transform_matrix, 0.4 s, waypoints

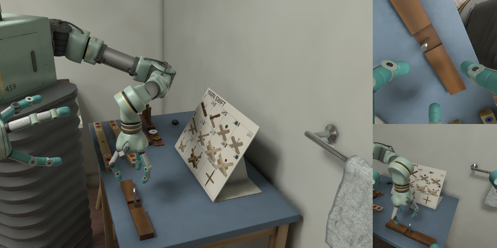R 390 -200 1168, 43 90 -7, 82 -42 -39, 142, tips 0 -82 147, 71 41 147, -71 41 147. L 396 95 880, 1 0 -100, -71 -70 0, 73, tips 0 45 147, 38 -22 147, -38 -22 146. Base. Camera 899 -699 1477, -35 84 -42, 92 39 2
right matrix: 0.379 0.818 0.433 0.390 -0.112 -0.424 0.899 -0.200 0.919 -0.389 -0.070 1.168; gripper: 0.142; thumb: 0.000 -0.082 0.147; index: 0.071 0.041 0.147; middle: -0.071 0.041 0.147
left matrix: 0.700 -0.714 0.007 0.396 -0.714 -0.700 -0.004 0.095 0.008 -0.002 -1.000 0.880; gripper: 0.073; thumb: 0.000 0.045 0.147; index: 0.038 -0.022 0.147; middle: -0.038 -0.022 0.146
base: 0.000 0.000 0.000

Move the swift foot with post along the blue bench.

right matrix: 0.378 0.818 0.433 0.390 -0.111 -0.425 0.898 -0.200 0.919 -0.388 -0.070 1.168
left matrix: 0.694 -0.720 0.007 0.398 -0.720 -0.694 -0.004 0.094 0.008 -0.002 -1.000 0.797; middle: -0.039 -0.022 0.146
